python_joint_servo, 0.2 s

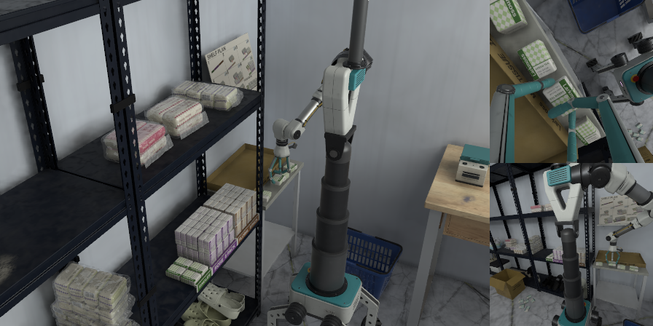R joints 42 55 -99 105 43 -56 -51, 370 -278 721, 0 -1 -100, -50 87 0, 68, tips 0 -42 200, -31 -18 157, -37 23 200. Torso joints 532. Base. Camera -542 1865 2117, 40 -77 -49, -89 -46 0
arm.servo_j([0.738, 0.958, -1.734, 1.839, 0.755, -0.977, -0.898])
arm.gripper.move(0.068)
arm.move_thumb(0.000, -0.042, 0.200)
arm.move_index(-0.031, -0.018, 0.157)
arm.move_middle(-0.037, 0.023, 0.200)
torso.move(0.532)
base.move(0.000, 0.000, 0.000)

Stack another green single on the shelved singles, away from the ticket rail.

arm.servo_j([0.647, 1.050, -1.755, 1.986, 0.597, -0.983, -0.783])
arm.gripper.move(0.053)
arm.move_thumb(0.000, -0.026, 0.198)
arm.move_index(-0.031, -0.017, 0.157)
arm.move_middle(-0.019, 0.001, 0.195)
